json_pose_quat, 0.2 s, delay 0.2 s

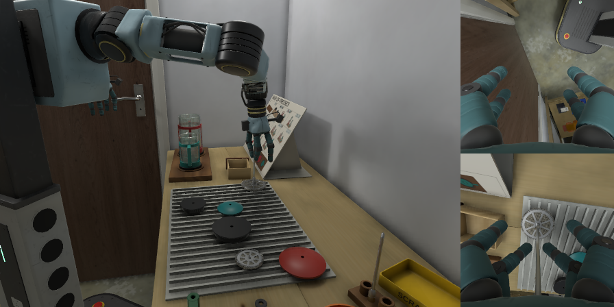R 413 -453 887, 5 -6 -100, -73 -68 0, 78, tips 19 -47 131, 19 47 131, -19 16 131, -19 -16 131. L 383 203 999, 0 0 -100, -97 -26 0, 80, tips 19 48 131, 19 -48 131, -19 -48 131, -19 48 131. Base. Camera -470 -758 1201, 86 40 -32, 42 -91 -1
{"right": {"position": [0.413, -0.453, 0.887], "rotation": [0.016, 0.916, -0.400, 0.036], "gripper": 0.078, "thumb": [0.019, -0.047, 0.131], "index": [0.019, 0.047, 0.131], "middle": [-0.019, 0.016, 0.131], "ring": [-0.019, -0.016, 0.131]}, "left": {"position": [0.383, 0.203, 0.999], "rotation": [0.002, -0.794, 0.608, 0.001], "gripper": 0.080, "thumb": [0.019, 0.048, 0.131], "index": [0.019, -0.048, 0.131], "middle": [-0.019, -0.048, 0.131], "ring": [-0.019, 0.048, 0.131]}, "base": [0.000, 0.000, 0.000]}

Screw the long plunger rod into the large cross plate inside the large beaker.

{"right": {"position": [0.418, -0.436, 0.885], "rotation": [-0.005, 0.993, 0.113, 0.039], "middle": [-0.019, 0.015, 0.131], "ring": [-0.019, -0.016, 0.130]}}
